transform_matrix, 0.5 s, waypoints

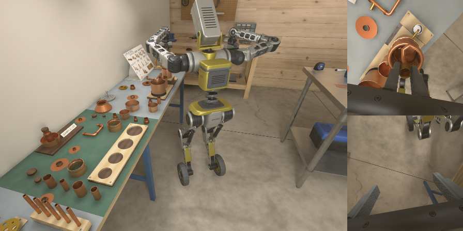R 262 -308 278, 0 0 -100, 0 100 0, 110. L 561 155 270, 0 0 -100, -9 -100 0, 22. Base. Camera -1003 526 720, 79 -22 -57, -28 -96 -2
right matrix: -1.000 0.001 0.000 0.262 0.001 1.000 0.000 -0.308 0.000 0.000 -1.000 0.278; gripper: 0.110
left matrix: 0.996 -0.087 0.001 0.561 -0.087 -0.996 0.000 0.155 0.001 0.000 -1.000 0.270; gripper: 0.022
base: 0.000 0.000 0.000

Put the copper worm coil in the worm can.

left matrix: 0.996 -0.087 0.000 0.560 -0.087 -0.996 0.001 0.154 -0.001 -0.001 -1.000 0.207; gripper: 0.008
